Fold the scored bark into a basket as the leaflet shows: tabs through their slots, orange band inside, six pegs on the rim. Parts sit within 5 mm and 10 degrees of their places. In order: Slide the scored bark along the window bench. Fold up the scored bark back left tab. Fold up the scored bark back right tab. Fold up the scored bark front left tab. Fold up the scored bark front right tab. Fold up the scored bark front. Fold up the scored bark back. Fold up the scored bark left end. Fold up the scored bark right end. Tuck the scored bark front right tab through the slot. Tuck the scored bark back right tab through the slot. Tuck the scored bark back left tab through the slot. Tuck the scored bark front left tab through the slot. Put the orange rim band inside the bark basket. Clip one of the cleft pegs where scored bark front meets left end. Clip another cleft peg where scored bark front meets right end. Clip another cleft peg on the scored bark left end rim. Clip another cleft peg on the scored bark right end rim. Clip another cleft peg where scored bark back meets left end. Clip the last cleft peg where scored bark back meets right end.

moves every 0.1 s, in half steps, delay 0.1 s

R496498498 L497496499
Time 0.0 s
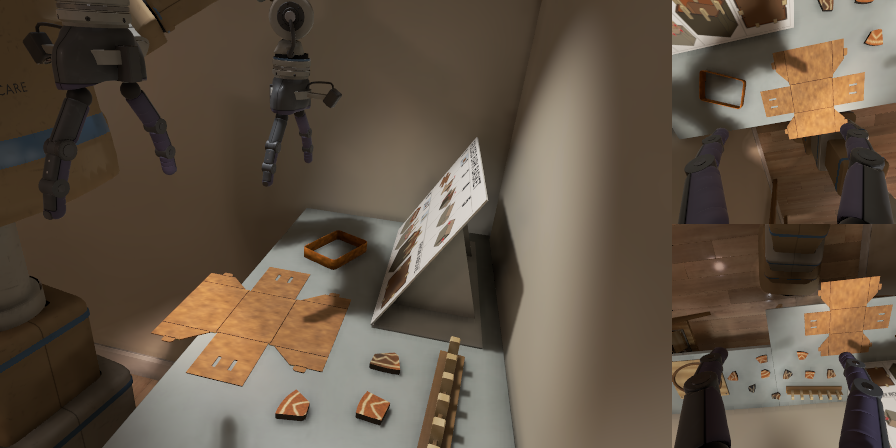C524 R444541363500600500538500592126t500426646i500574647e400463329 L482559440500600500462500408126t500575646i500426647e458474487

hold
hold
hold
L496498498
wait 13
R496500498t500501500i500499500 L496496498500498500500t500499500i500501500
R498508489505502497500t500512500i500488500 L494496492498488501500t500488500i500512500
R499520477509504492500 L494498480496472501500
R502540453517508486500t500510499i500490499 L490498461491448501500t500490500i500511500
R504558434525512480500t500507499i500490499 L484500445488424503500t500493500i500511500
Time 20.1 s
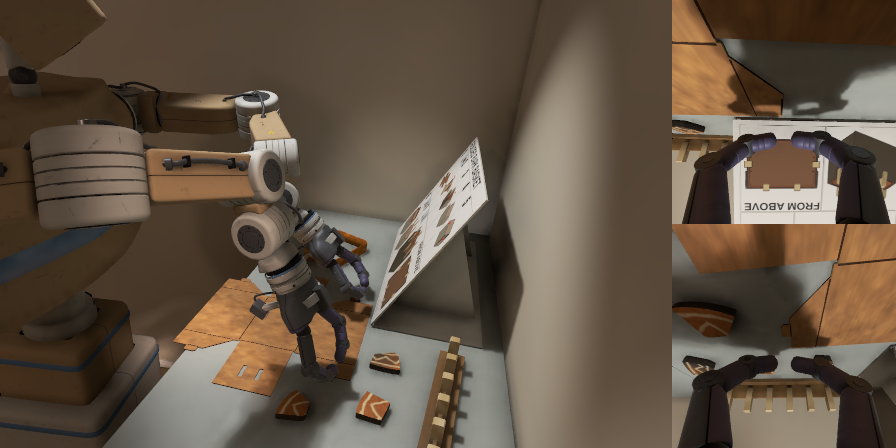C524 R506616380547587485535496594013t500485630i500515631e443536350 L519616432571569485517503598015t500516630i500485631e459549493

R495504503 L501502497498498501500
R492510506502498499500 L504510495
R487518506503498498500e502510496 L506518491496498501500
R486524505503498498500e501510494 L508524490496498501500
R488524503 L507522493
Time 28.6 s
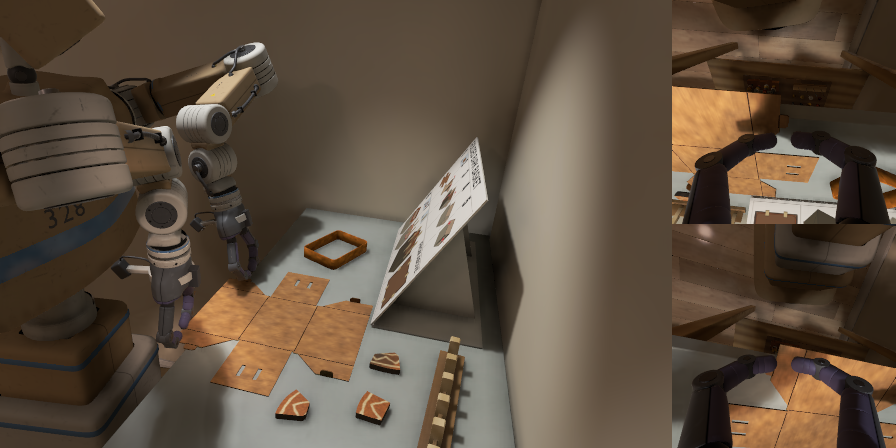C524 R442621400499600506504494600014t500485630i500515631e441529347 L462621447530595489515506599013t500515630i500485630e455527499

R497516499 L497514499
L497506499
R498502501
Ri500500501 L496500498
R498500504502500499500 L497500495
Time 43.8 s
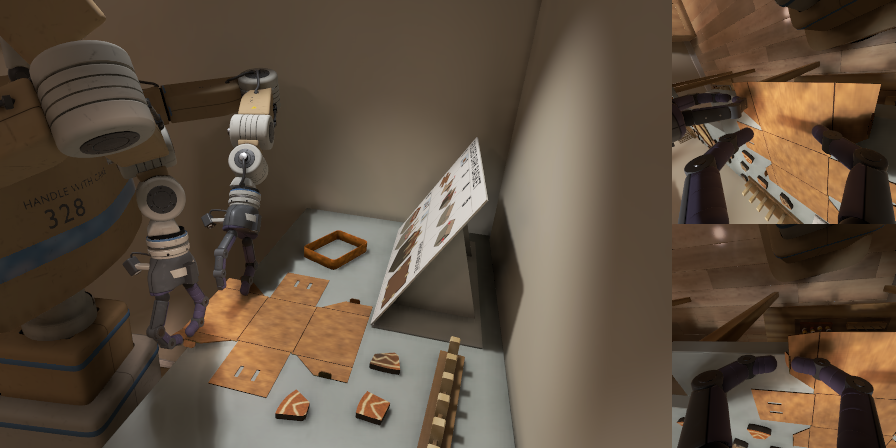C524 R445620396512598482535513593014t500485630i500515631e439521365 L458613427498578437531560574067t500540645i500457645e455541524

R497504502496500501500e495494521 L495502503t500506500
R498502501496500501500e495496518 L496502505t500507500
R499502503497500502500e499500516 L496502505t500508500
R499504503497500502500 L498500504t500509500
R498504501 Lt500509500
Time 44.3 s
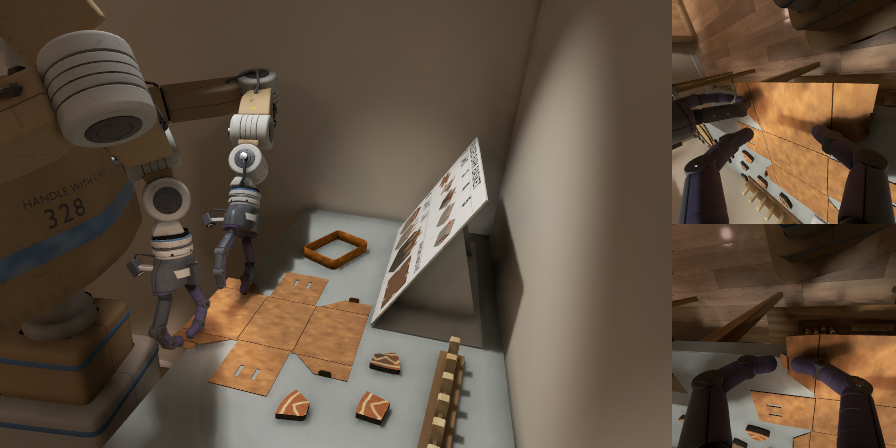C524 R445622396511597477535518592013t500485630i500515630e438520371 L458613428497578437531561573067t500541644i500457645e454541525

R498504501 Lt500509500
R497504499 Lt500510501
R497504499502500499500 L497502502
Lt500510501
R497502499 Lt500511500
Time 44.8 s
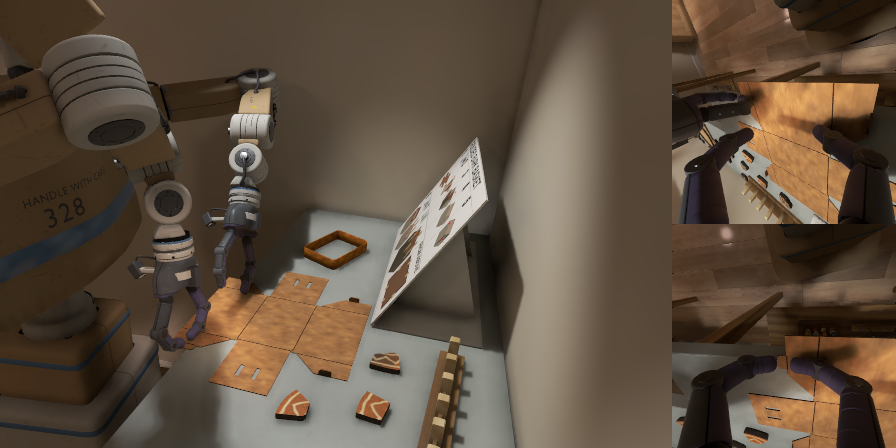C524 R445623397511597478535517592012t500485630i500513629e439521371 L458613428498578437531561573068t500541645i500457645e454541525

Ri500502502
Ri500503503
Lt500512500
hold
Ri500504503 Lt500512500
Ri500504504 Lt500513500
Ri500505504
hold
Ri500505504
Ri500506505
R498502497502500499500
R497502495506500498500
R495504493508498497500i500506505
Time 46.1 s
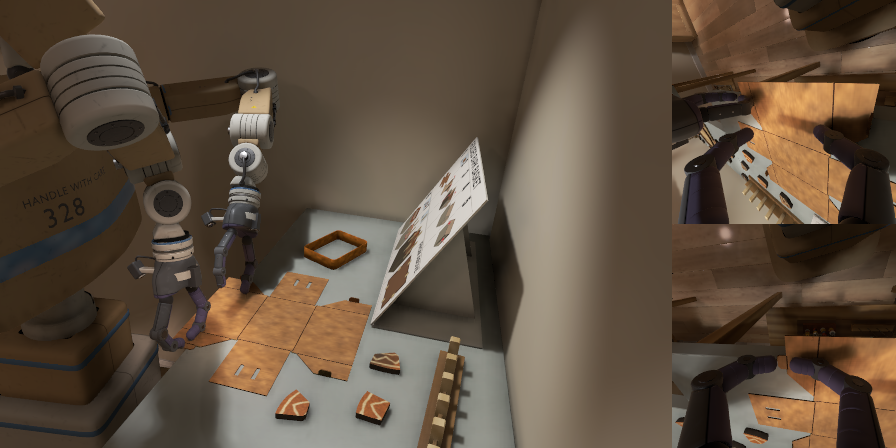C524 R445623397511597479535516592013t500485630i500514630e439521370 L458613428498577437531561573069t500542645i500457645e454541525

R495506493515498494500
R497508495522500492500
R497508495528500491500i500505504
R498508497529500490500
R498508497525500490500
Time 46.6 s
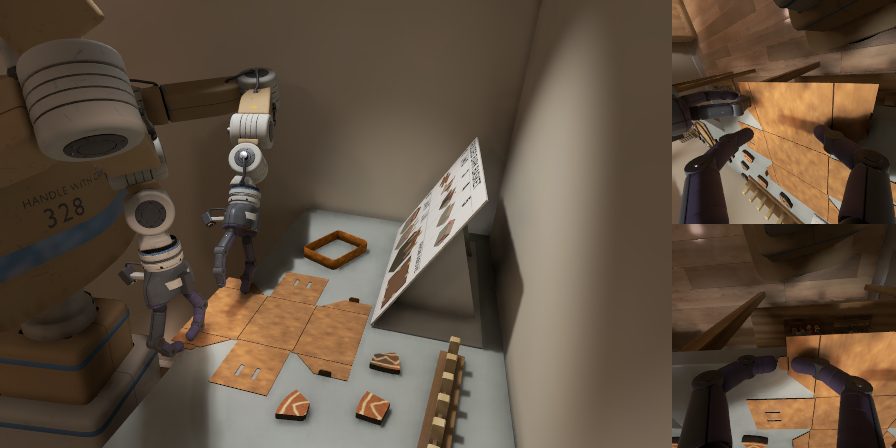C524 R445623396519598499535494594014t500485630i500515630e439522354 L458613428498578437531561573069t500543645i500457645e454541525

R498508497517500493500 Lt500513499
R497506499508500497500i500505505
hold
R497506499500500500500 Lt500511500
Rt500499501
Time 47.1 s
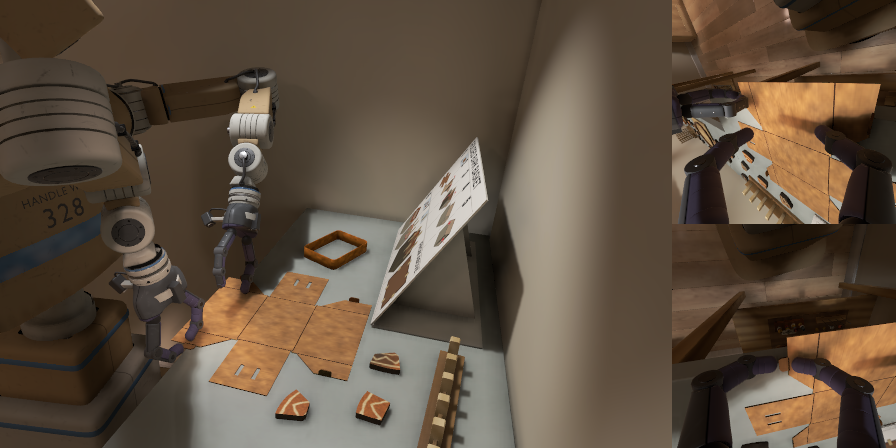C524 R445624396523597510534483592014t500485629i500515630e439524348 L458613428498578437531561573070t500544644i500457645e454541525

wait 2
Rt500499502 Lt500510501
R498506501498500501500i500504505
R497504502497500502500
R498506504
R497506507496500501500
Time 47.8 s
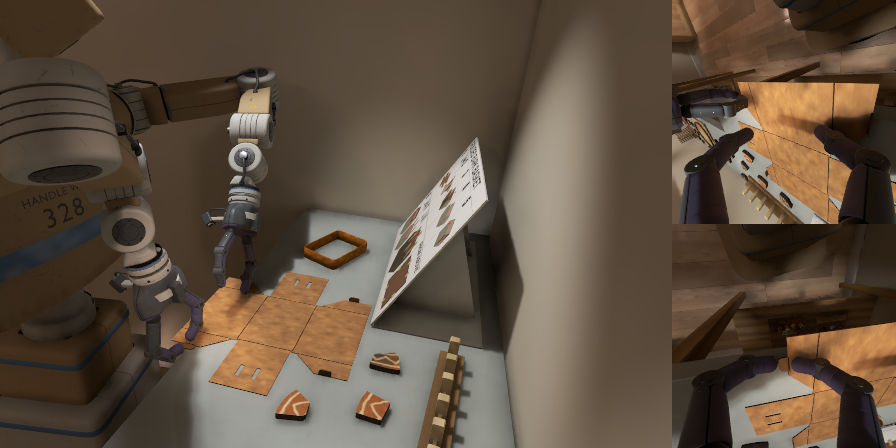C524 R445623396522597509535484592014t500485630i500515631e439523349 L458613428498578437531560573070t500543644i500457645e454541525

R497506507
R498506508 Lt500510500
R498506508498498501500
R498504508i500507506
R497504507497500502500i500508506 Lt500509500
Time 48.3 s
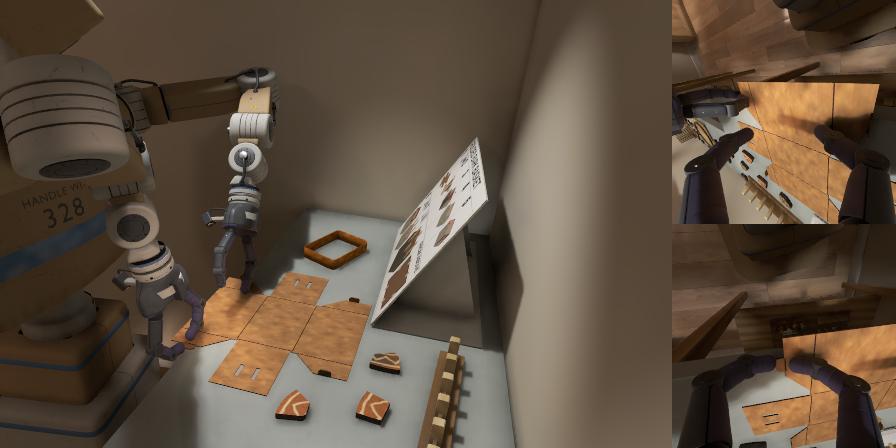C524 R445624398522597507535486593013t500483631i500512630e439523351 L458613428498578437531560574070t500543644i500457645e454541525

R499504506492500503500t500501499i500509506
R499502506491500504500t500502499i500510507
R497502507486500505500i500511507 Lt500509501
R499502506485500506500t500503499
R499500506485500506500t500503498i500512507e498494543
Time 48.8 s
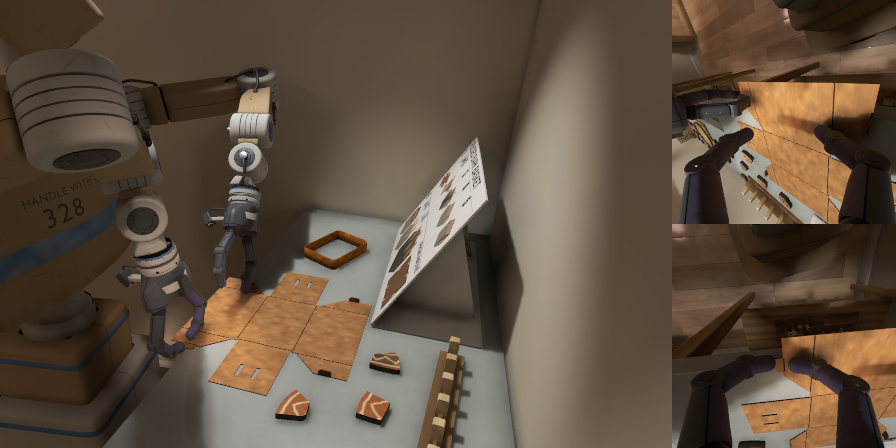C524 R445623398518598498535495594012t500483631i500512630e440522358 L458613428498578437531560574070t500543644i500457645e454541525

R498500504482500505500 Lt500508500
R499500506482500505500i500513507
R499500506482498505500
R499500506482498505500i500513506
R498502504483500507500t500502499i500513506 Lt500508501
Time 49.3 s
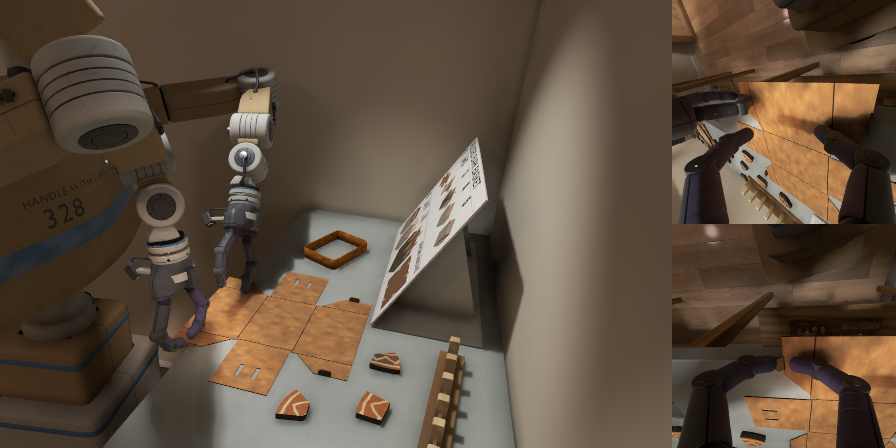C524 R445623398513598484535510593012t500485630i500513631e439520368 L458613428498578437531560574069t500543644i500457645e454541525

R498502504486500505500i500513506
R498502504488500503500
Ri500514506 L497504499
hold
Rt500499500
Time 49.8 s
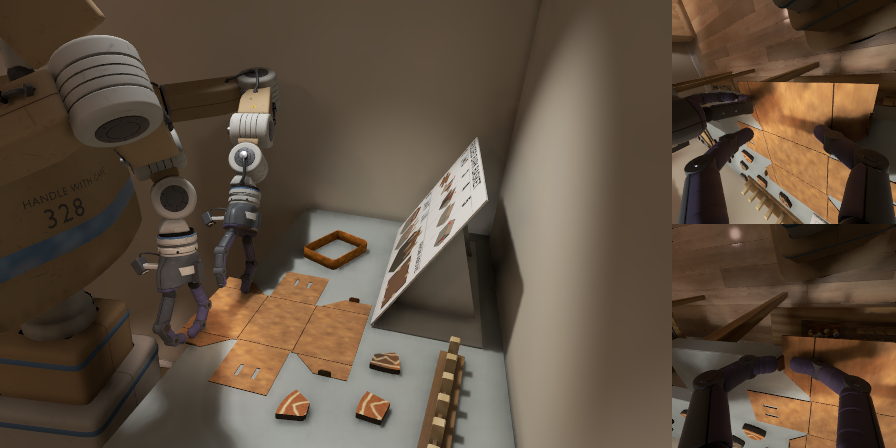C524 R445622398510596473534522591011t500486629i500514631e438521375 L458613428498578437531560574069t500543645i500457645e454541525

hold
hold
Ri500514505 Lt500508500
hold
Ri500514505
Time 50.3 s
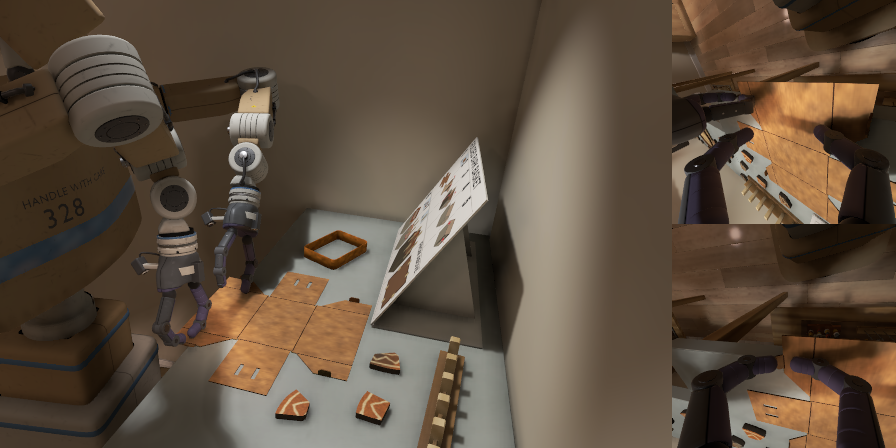C524 R445622398510596473534522591013t500485629i500514631e438521375 L458613428498578437531560574069t500543645i500457645e454541525

Rt500500501
hold
hold
Ri500513506
hold
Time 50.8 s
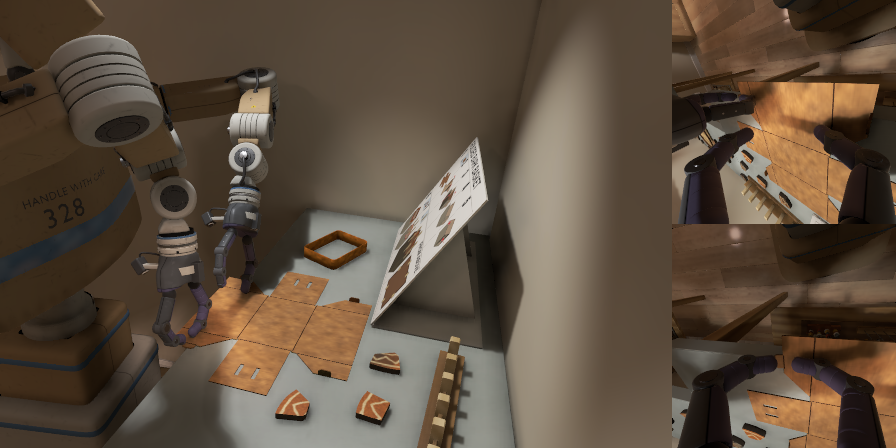C524 R445622398510596473534522591014t500485630i500516630e438521375 L458613428498578437531560574069t500543644i500457645e454541525

hold
R499504503i500512506
R501502504
R500502507
R503502508
R504502509503500501500
R504504509509500496500i500511506
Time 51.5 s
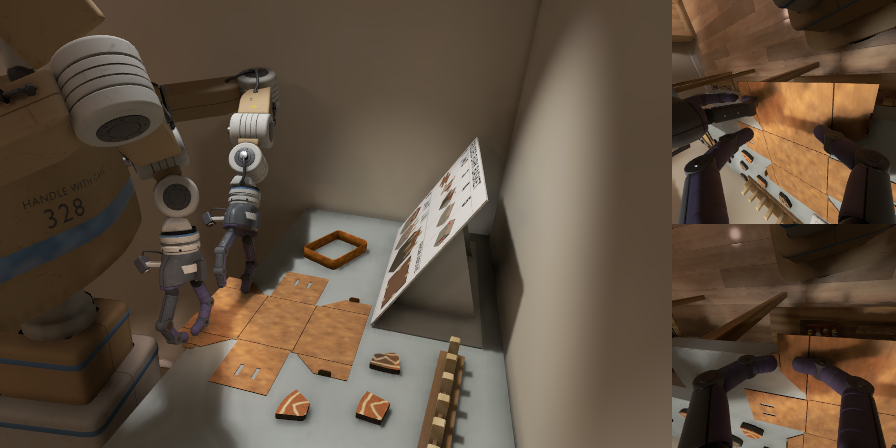C524 R446622400509596474534522591015t500485630i500517631e438521376 L458613428498578437531560574069t500543644i500457645e454541525

R505504507515500494500i500510505
R505502507522500492500
R503504505525502490500i500509505
R501504504529500490500i500507504
R499504503529500490500
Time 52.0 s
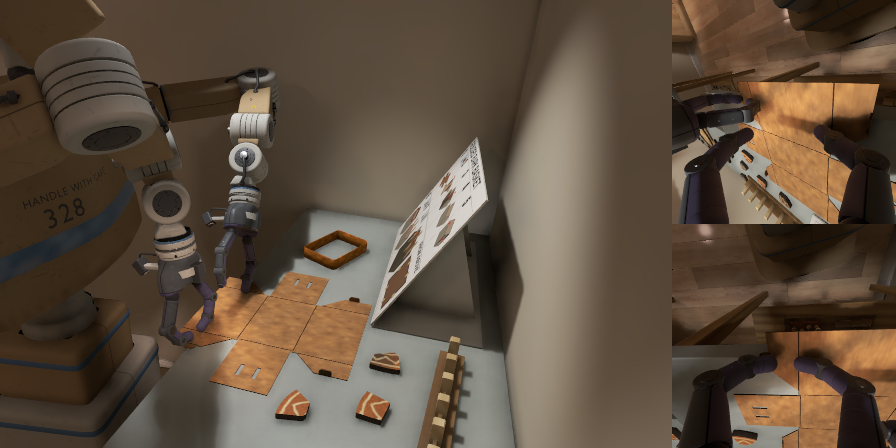C524 R447622402516598491535503593017t500485630i500518632e439521367 L458613428498578437531560574069t500543644i500457645e454541525

R500504500523500491500i500505503
R498502501515500494500
R499502503508500497500t500499500i500504502e500502486
R499502503i500502501 Lt500507501
Rt500499501i500501501
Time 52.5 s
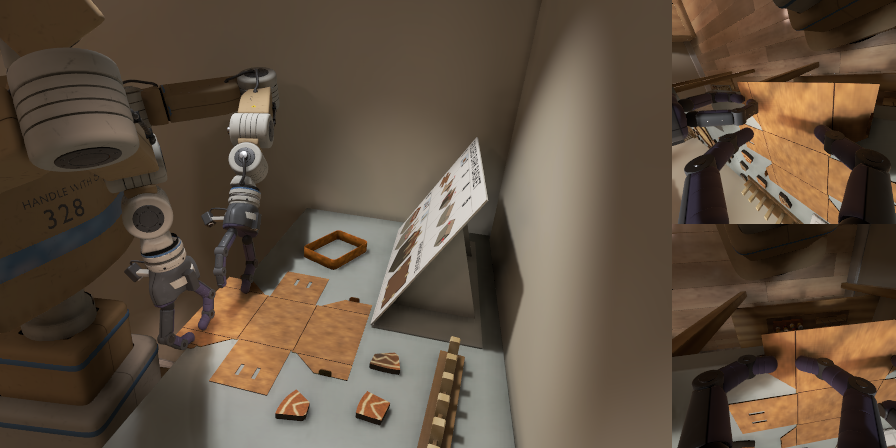C524 R448623402521598506535487593018t500485629i500520633e440522356 L458613428498578437531560574070t500543644i500457645e454541525

Ri500499500
hold
Ri500498499
Rt500499502i500497499
Ri500497498
Ri500497498 Lt500507500
R498502501502500499500
hold
Rt500499503
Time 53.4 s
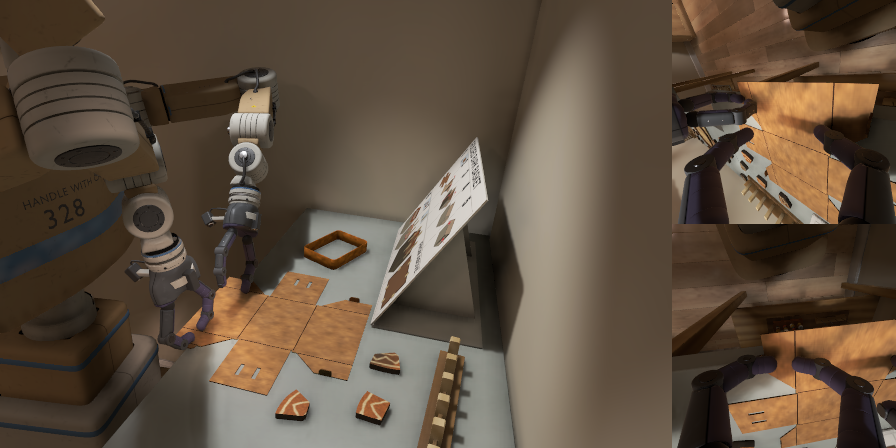C524 R448623402521598506535487593014t500485629i500516631e439522356 L458613428498578437531560574069t500543644i500457645e454541525

hold
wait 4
R499500498498500501500t500498503
R497496492492500503500
R495490489488500503500 L497498499
R493482483488500503500t500498501 L497490499t500507501
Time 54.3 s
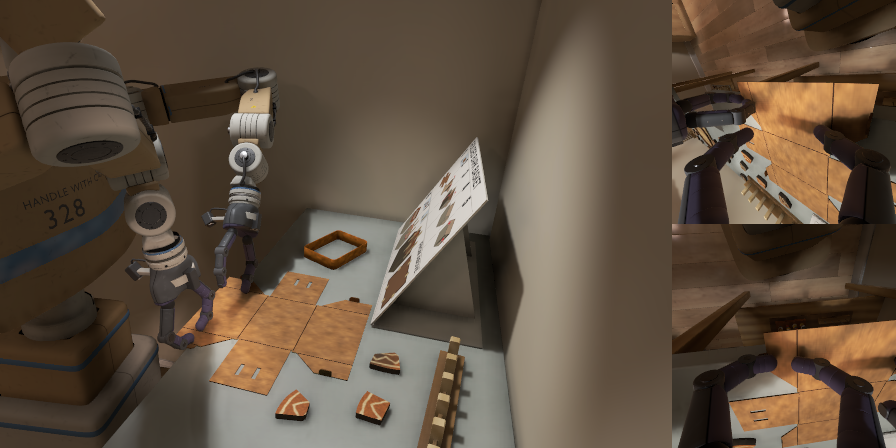C524 R447622401519598501535492593015t500484632i500515631e439521358 L458613428497578437531560574070t500543644i500457645e454541525

R491476480491500504500t500500499 L496482501
R489476481t500501498 L496476501
R491478484 L497474499t500497500
R495486489 L499480498t500495499
R497492495 L499488498
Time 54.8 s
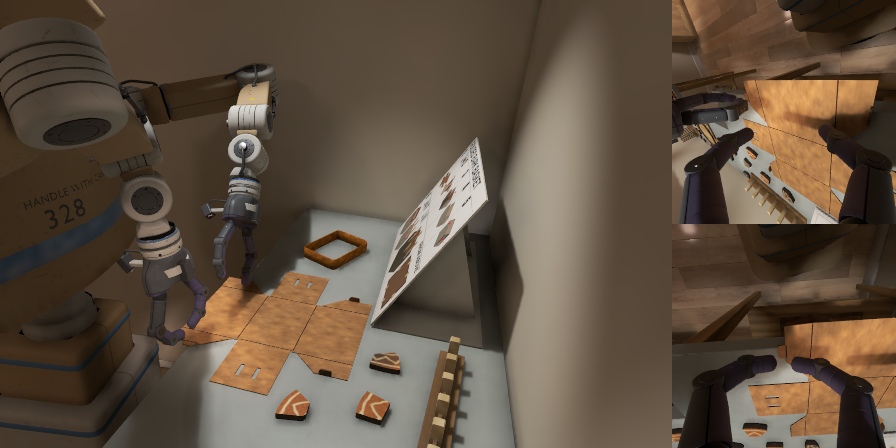C524 R446617397518598497535497594014t500484631i500515631e437517356 L458608429497578437531560573074t500547645i500457645e454538526

hold
Lt500499500
R497498499502500499500
hold
hold
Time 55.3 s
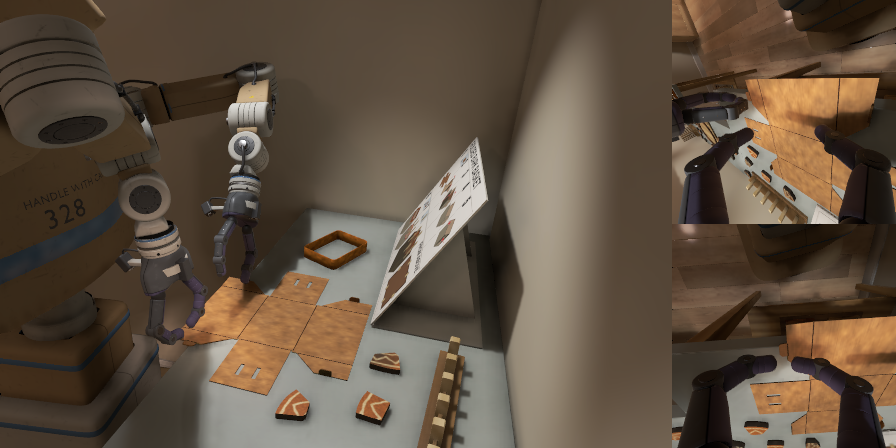C524 R445616396518598497535496594014t500484631i500515631e436516355 L458608428497578437531561573070t500544644i500457645e453538526

R499504498503500498500 L497504499
R497512499506502498500 L499510498
R497520499509502496500 L499516498
R496526498513500494500 L500520500
R496524498512500497500 L500518500500498500500
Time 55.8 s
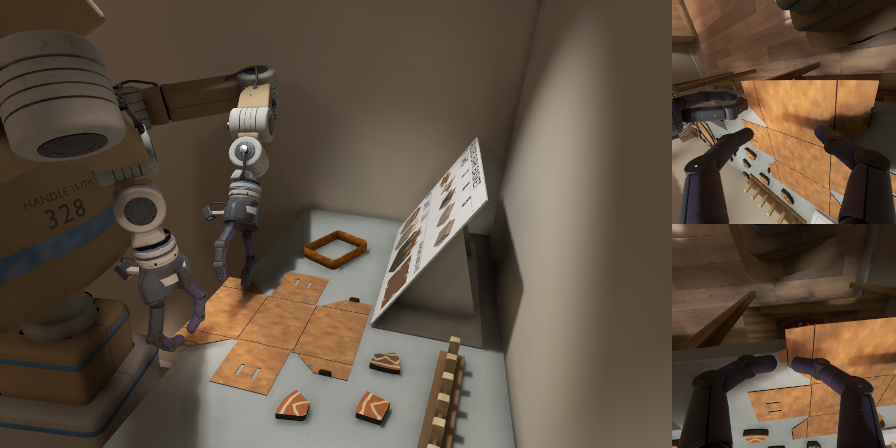C524 R445621396521598504535489593014t500484631i500515631e438521351 L458612428497578437531561573070t500544644i500457645e454540525

R497518499509500496500 L499514498
R497512499 L497508499
R498506501503500498500 L497506499
R499504503
R499504506 Lt500503501
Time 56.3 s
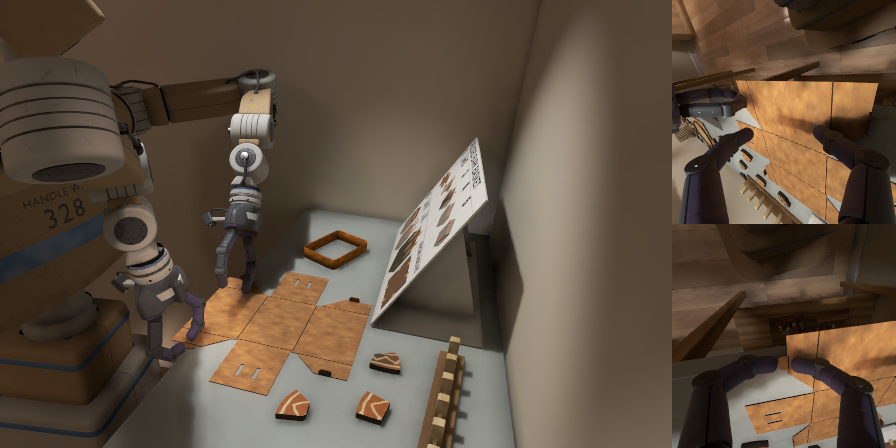C524 R445623397523597509535484592013t500485629i500515630e439524349 L458613428498578437530560574068t500541644i500457645e454542525

R501504509
R501504512499500503500t500499502 Lt500504501
Lt500505501
R501504509500498500500t500500503i500502502
R500504507496498501500 Lt500506501
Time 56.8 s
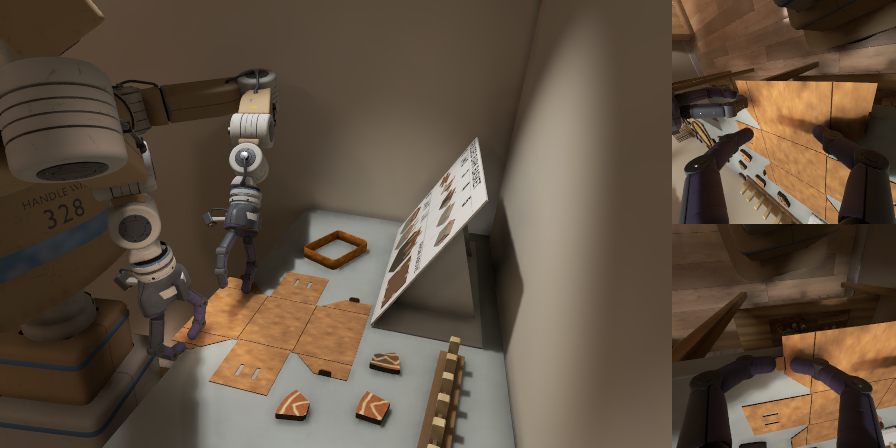C524 R446623398522597508535485592014t500484629i500514630e439524350 L458613428498578438530560574068t500541644i500457645e454541525

R500502507492500503500
R500502507489500505500t500501502 Lt500506501
R500502507486500507500t500502502e501494540 Lt500507501
R499500506485500506500
R501500504483500507500i500503502
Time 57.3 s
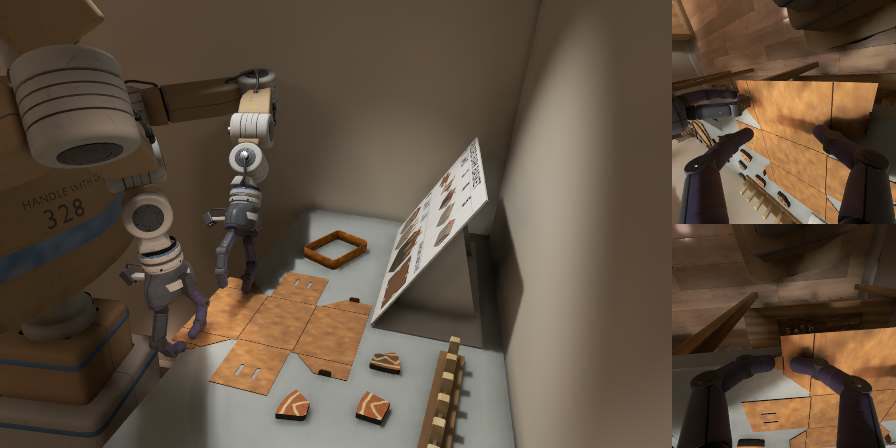C524 R446623398517598497535497594015t500483631i500514630e439522357 L458613428498578438530560574068t500542645i500457645e454541525

R501500504483500507500t500503499 Lt500508501
R501500504482500505500t500504499i500503503
R501498504483500504500t500504498i500504503
R499498506488500503500t500505497 Lt500508501
R500500507492500503500i500505504 Lt500509500
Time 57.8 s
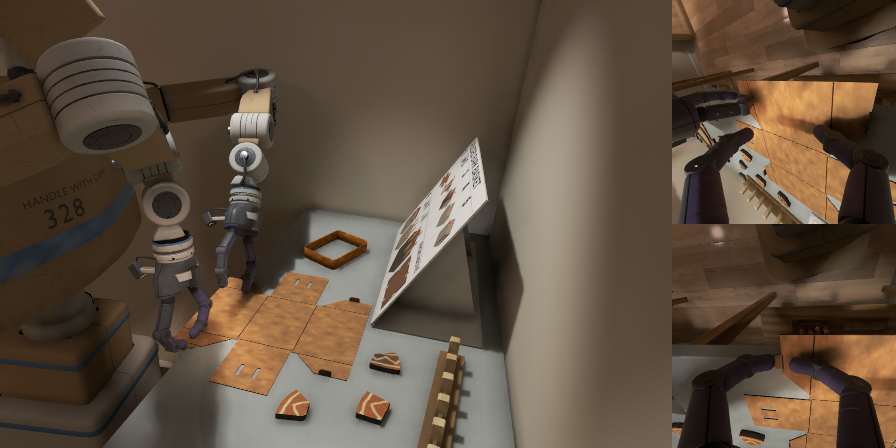C524 R446623398512597481535514593014t500482633i500513629e439521370 L458613428498578438530560574069t500542645i500457645e454541525

R501500509494500502500t500506496
R502500511t500506495i500506504
R502500511500500500500t500507495
R502500511t500507495i500507505 Lt500508501
R501500509502500499500t500508495i500508505
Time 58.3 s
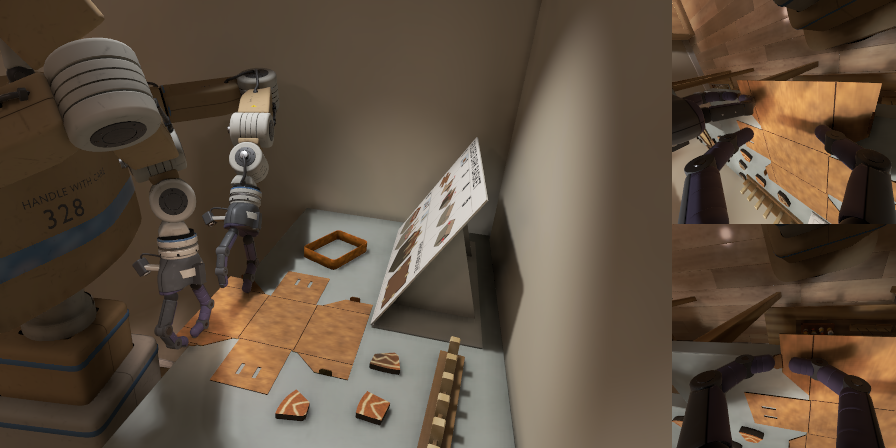C524 R446623399511597478535517592014t500482631i500513630e439521372 L458613428498578438530560574071t500544644i500457645e454541525

hold
hold
Ri500508503
Rt500501500
Rt500499501 Lt500507501
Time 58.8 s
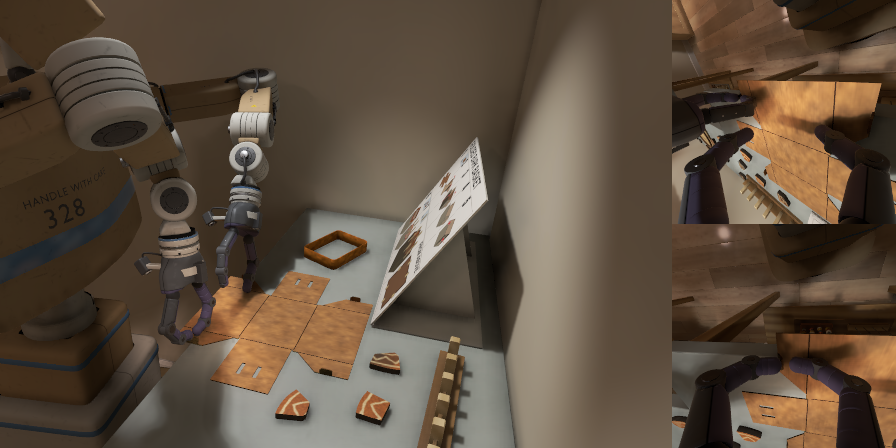C524 R447622400511597479535516592008t500489627i500514630e439521372 L458613429498578438530560574070t500544645i500457645e454541525

Rt500498501
Rt500497502i500508504
Rt500497502i500509504
hold
Rt500498501 Lt500506500
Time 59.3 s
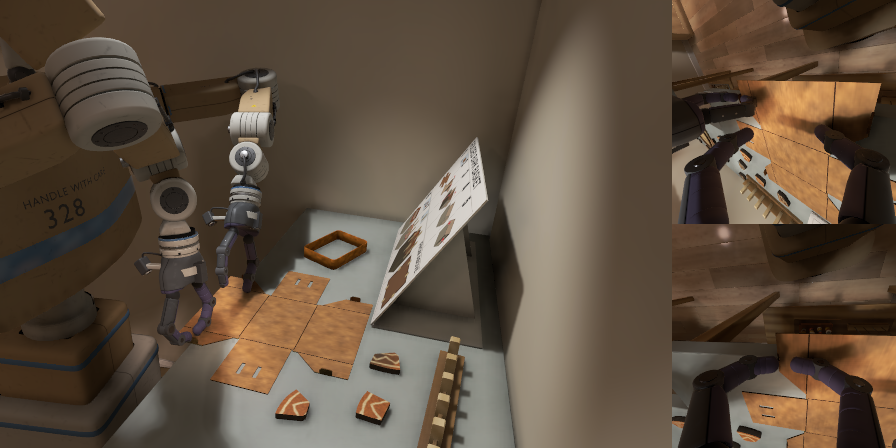C524 R447622400511597479535516592012t500486629i500515630e439521372 L458613429498578438530560574070t500544645i500457645e454541525

Rt500498501
Ri500508505
R498500501502500499500t500499501
R499500503504500499500
R501502504508500497500
